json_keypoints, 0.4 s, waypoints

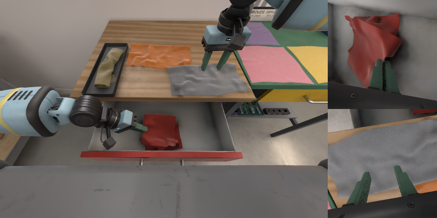R 565 -172 850, 0 1 -100, -7 100 1, 47. L 389 82 682, 0 -66 -75, 1 75 -66, 3. Base. Head 0 60. Camera 230 0 1123, 50 0 -87, 0 -100 0
{"right": {"points": [564.4, -173.2, 969.8, 567.3, -205.1, 849.4, 562.4, -138.7, 850.1]}, "left": {"points": [388.4, 161.9, 772.1, 388.9, 91.1, 674.6, 388.7, 73.7, 689.9]}, "base": [0.0, 0.0, 0.000], "head": [-0.002, 1.046]}

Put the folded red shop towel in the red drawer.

{"right": {"points": [564.3, -173.1, 969.9, 567.2, -205.1, 849.5, 562.2, -138.7, 850.2]}, "left": {"points": [389.1, 158.4, 774.7, 388.7, 92.9, 672.5, 388.6, 65.0, 697.1]}, "base": [0.1, 0.0, 0.000], "head": [-0.002, 1.044]}
